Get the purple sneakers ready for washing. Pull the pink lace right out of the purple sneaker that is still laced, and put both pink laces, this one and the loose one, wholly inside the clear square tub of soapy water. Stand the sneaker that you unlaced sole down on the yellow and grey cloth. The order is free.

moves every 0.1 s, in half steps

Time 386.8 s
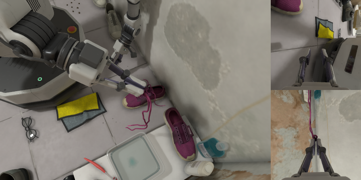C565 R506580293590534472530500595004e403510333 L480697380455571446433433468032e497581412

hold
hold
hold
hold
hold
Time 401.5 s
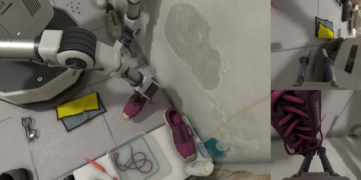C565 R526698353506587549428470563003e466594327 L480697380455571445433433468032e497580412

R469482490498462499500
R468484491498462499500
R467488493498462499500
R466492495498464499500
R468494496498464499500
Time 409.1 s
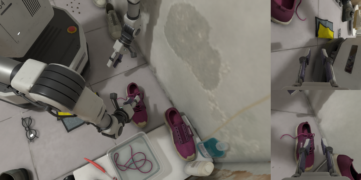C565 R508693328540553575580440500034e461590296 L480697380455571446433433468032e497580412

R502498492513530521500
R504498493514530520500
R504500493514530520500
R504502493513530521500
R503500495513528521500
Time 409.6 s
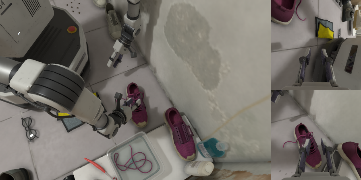C565 R509694326549553569586458471034e461590296 L480697380455571446433433468032e497580412

R503500499516528521500
R503502499516528521500
R500504500515530522500
R502504501513530521500
R503504504514528520500
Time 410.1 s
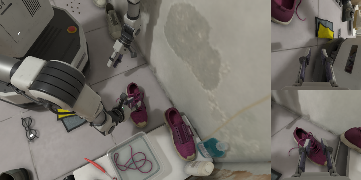C565 R510695326557554563581480444034e461589298 L480697380455571446433433468032e497580412

R500506504516528521500
R500506504516528521500
R502506505516528521500 L501498498499500497500
R501506507516528521500 L516498488502504492500
R500508509516528521500 L533498477504508484500
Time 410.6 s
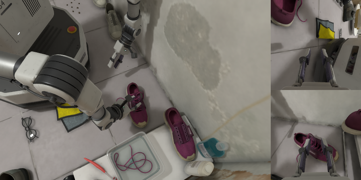C565 R510697328561556556565504424034e462589301 L482697379456573447430435469032e496580411

R500508509516530521500 L549498466506512478500
R500508509517530519500 L553502459508514474500
R501506510517530519500 L553506454508514474500
R500506509517528519500 L548510456508512474500
R500506509517528519500 L545514457507512476500
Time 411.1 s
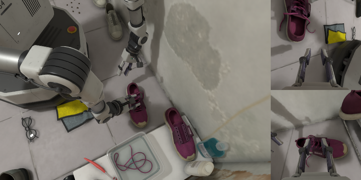C565 R511699330564559548541526413034e464589307 L495699368467584457415454475032e490578400

R500508509515530518500 L542516455507512476500
R500508509514528515500 L541518456507512476500
R501506507514524512500 L538518457505512475500
R500504504510518510500 L532516463505510480500
R500502504505512507500 L525512473503508486500
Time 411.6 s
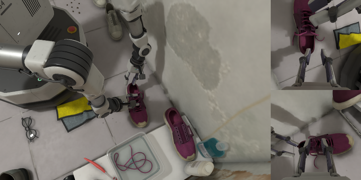C565 R511701332566562541518540410034e465589313 L505704357479591464406472482032e486582391

R499500502503506504500 L515504486500504491500
L506500494500500496500
R500498500
hold
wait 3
L497498501
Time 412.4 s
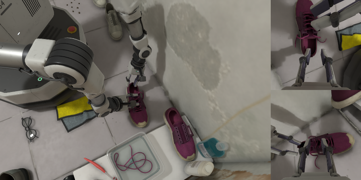C565 R511701332567563541516541410034e465589314 L506704356482592465405474483032e485583390

hold
L499498502
hold
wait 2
L493522492
L489546482
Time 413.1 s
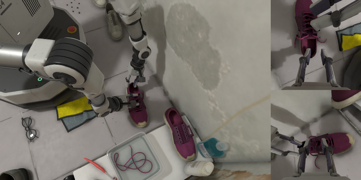C565 R511701332567563540516541410034e465589314 L505707355481592465405474483032e485584390

L487552481
L491540483
L492534486
L493530487
L497518494
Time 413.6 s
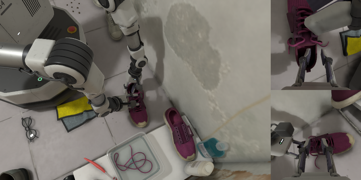C565 R511701332566563540516541410034e465589314 L503717351481592465405474483032e485595388

L498506499
hold
hold
L500498500500500500468
hold
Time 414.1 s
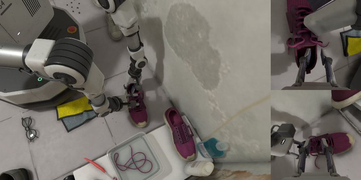C565 R511701332567563541516541410034e465589314 L503718351481592465405474483025e485596388

hold
hold
L500498500
hold
hold
hold
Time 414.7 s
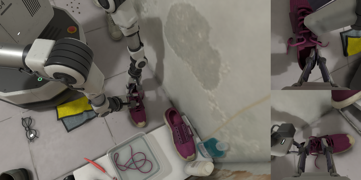C565 R511701332567563541516541410034e465589314 L503718351481592465405474483003e485596388

hold
L500500500
L500504500
hold
hold
R501514507500500500482
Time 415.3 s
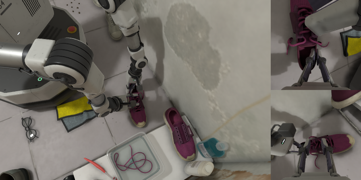C565 R511701332567563540516541410034e465589314 L503718351481592465405474483003e485596388

R499526513
R500522512
hold
hold
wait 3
R499506502
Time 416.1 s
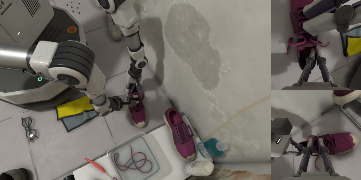C565 R511705334567563541516541410016e465593315 L503718351481592465405474483003e485596388

R499514506
R498520508
R499518506
R500512504
hold
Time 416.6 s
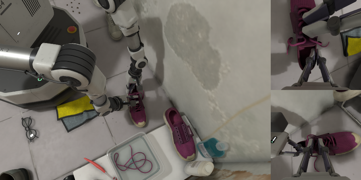C565 R511708335567562540516541410016e466596315 L503718351481592466405474482003e485597388

hold
hold
hold
R496504503502500501484
hold
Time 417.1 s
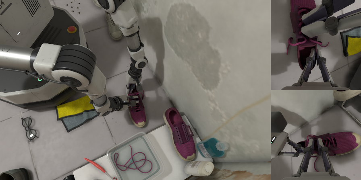C565 R511709335567562540516541410013e466597316 L503718351481592466405474483003e485596388

hold
hold
hold
hold
R502492501
R511484497
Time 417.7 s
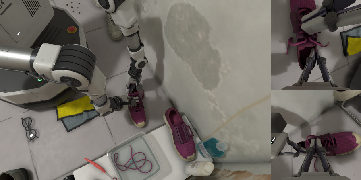C565 R512708335567562541516542410002e466597315 L503718351481592465405474483003e485596388

R519482495
R522484494
R515490497498500499500
hold
hold
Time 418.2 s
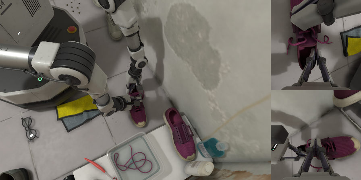C565 R515706334567563540516541410002e466594316 L503718351481592465405474482003e485596388

R500496500
hold
hold
hold
hold
R513496501
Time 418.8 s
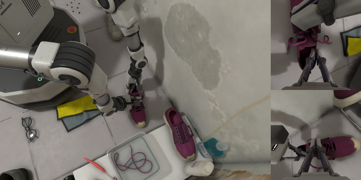C565 R515706334567563540516541410002e466594316 L503718351481592465405474482003e485596388

R526498503
R522496501
hold
R505494498
R504496500
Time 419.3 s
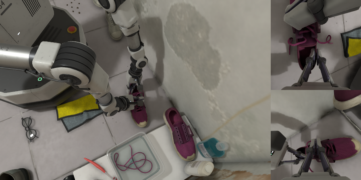C565 R518706335566563541516541410002e466595316 L504718351482592464405475481003e485596388

hold
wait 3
R504496500501500498522
hold
hold
hold
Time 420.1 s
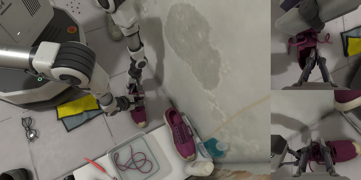C565 R519706335567562541516541410024e466595316 L503718351482592465405475483003e485596388

hold
hold
R479492497502504492500
R458486493503508486500
R447486493503510479500
R443492495503510479500
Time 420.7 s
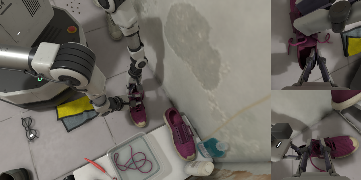C565 R512704333574556539516541410024e466595315 L503718351482592465405475483003e485596388

R448500498502510480500
R460502498503508483500
R475502500
hold
R500498500501500498500
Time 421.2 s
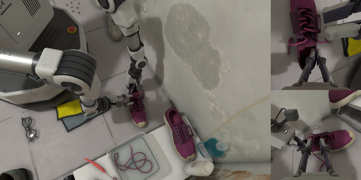C565 R503704333581547535515541410024e466600314 L503718351482592465405475483003e485596388

hold
R500498500
R503504506
R513512514
R518516517
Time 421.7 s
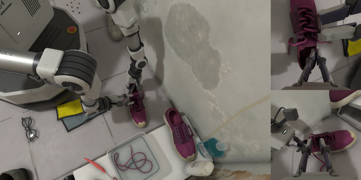C565 R505706334581546536516541410024e466602315 L503718351482592465405475483003e485596388

R520512514
R516508509
hold
hold
hold
R501500503500500500476
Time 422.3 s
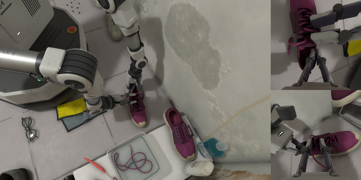C565 R508708336581546535516541410024e466604317 L504718351482592465405474482003e485596388

hold
hold
hold
hold
hold
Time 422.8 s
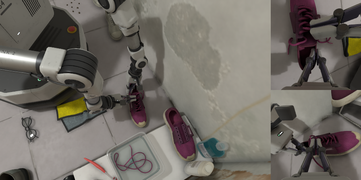C565 R508708336581546535516541410003e466604317 L503718351482592465405474482003e485596388

hold
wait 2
R507488492
R514478487
R522476485
R526482487
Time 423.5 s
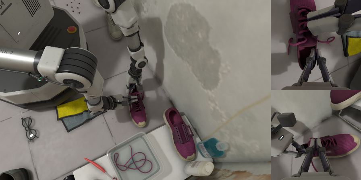C565 R510705335581546536516541410003e466601316 L503718351482592465405474483003e485596388

R519488490
hold
hold
hold
hold
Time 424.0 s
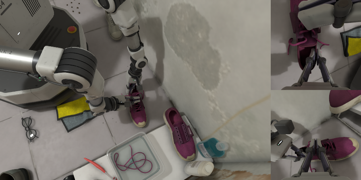C565 R513704333581547535515541410003e466600315 L503718351482592465405475483003e485596388

hold
hold
R513494498
R523492497
R521492496
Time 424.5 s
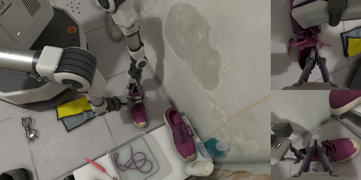C565 R515704333581547536516542410003e466600315 L504718351482592464405475483003e485596388

R511492497
hold
hold
hold
hold
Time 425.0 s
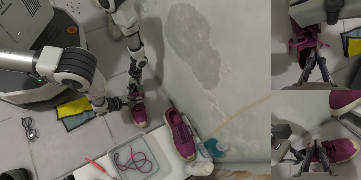C565 R516704333581547536516541410003e466599315 L504718351482592464405475483003e485596388

hold
hold
hold
hold
hold
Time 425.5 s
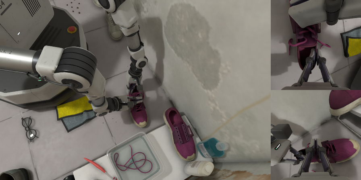C565 R516704333581547536516541410003e466599315 L504718351482592464405475483003e485596388

hold
hold
hold
hold
R501494498499500497521
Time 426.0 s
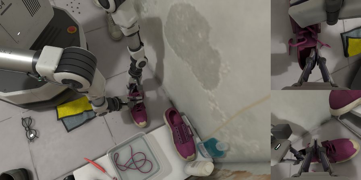C565 R516704333581547536516541410004e466599315 L504718351482592464405475483003e485596388

hold
hold
R500500500
hold
hold
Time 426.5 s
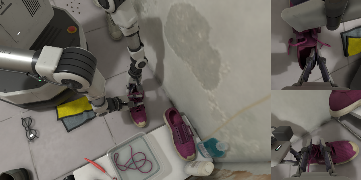C565 R516703333581546536516541410024e466599315 L504718351482592465405475483003e485596388

hold
R478498502
R460500502
R451502502
R452506503
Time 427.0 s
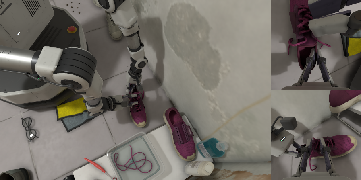C565 R508703333581546535516541410024e466599315 L504718351482592465405475483003e485596388

R457508503
R463510504
R478506502
R493502501
hold
hold
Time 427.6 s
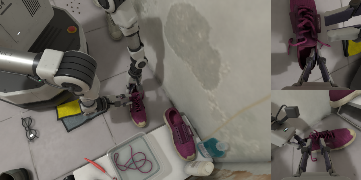C565 R502705334581546535516541410024e466602314 L504718351482592465405475483003e485596388

hold
R518506501
R535514504
R536518506
R526516508
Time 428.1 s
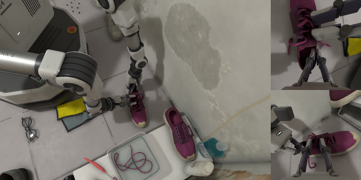C565 R508708334581546536516541410024e466604315 L503718351482592465405475483003e485596388

R512510507
hold
hold
hold
hold
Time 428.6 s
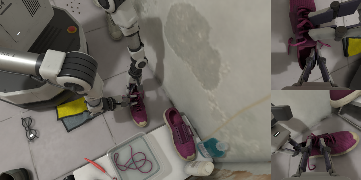C565 R509709335582546535516541410024e466605316 L504718351482592465405474481003e485596388

hold
hold
R501502503502500501476
hold
hold
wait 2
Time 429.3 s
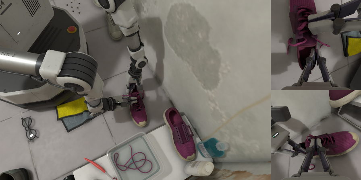C565 R509709334582546535515541410003e466605316 L503718351482592465405474482003e485596388

hold
hold
hold
hold
hold
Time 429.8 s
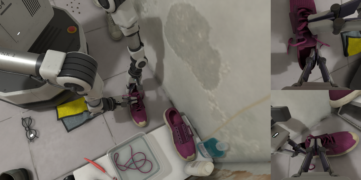C565 R509709334582546535515541410003e466605316 L503718351482592465405474482003e485596388

hold
R505478496
R509456489
R512442484
R513444482
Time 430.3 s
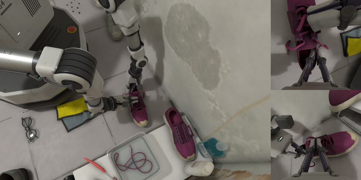C565 R510703333581547535515541410003e466599315 L504717351482591464405474483004e485596388

R508462486
R502472492
hold
hold
hold
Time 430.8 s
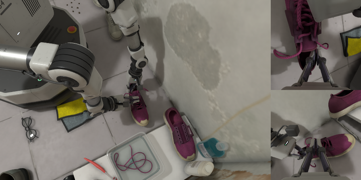C565 R511698331581546536516541410003e465594314 L504717351482592465405475483003e485596388

hold
R500500500
hold
R501496498
R506488494
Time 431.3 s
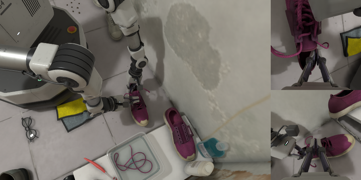C565 R511697331581546536516541410003e465594314 L504717351482592465405475483003e485596388

R507484492
R503488495
hold
R500498500
hold
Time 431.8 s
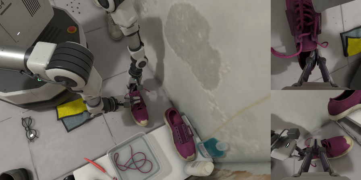C565 R512695330581546536516541410003e465592313 L504717351482592465405475483003e485596388

hold
hold
hold
R504492497
R506486494
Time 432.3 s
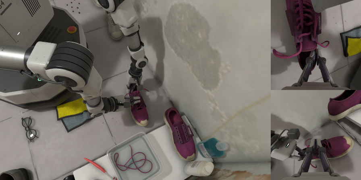C565 R513695330581546536516541410003e465591313 L504717351482592465405475483003e485596388

R505488496
hold
hold
hold
hold
